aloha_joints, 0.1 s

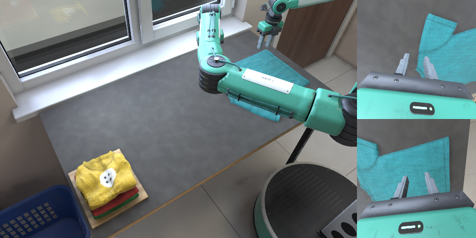R joints 99 22 -108 83 103 -72 64, 654 -64 104, 0 8 -100, -9 -99 -8, 40. L joints 87 30 -89 68 92 -88 10, 726 204 108, -4 -8 -100, -47 -88 9, 36. Torso joints 504. Base. Camera -70 910 921, 53 -36 -77, -55 -84 2
[1.522, 0.524, -1.549, 1.193, 1.613, -1.529, 0.178, 0.32, 1.730, 0.376, -1.887, 1.448, 1.792, -1.264, 1.108, 0.37, 0.504, 0.000, 0.000, 0.000]

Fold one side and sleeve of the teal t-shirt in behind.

[1.499, 0.443, -1.552, 1.084, 1.600, -1.508, 0.133, 0.32, 1.709, 0.413, -1.913, 1.405, 1.791, -1.246, 0.993, 0.37, 0.504, 0.000, 0.000, 0.000]
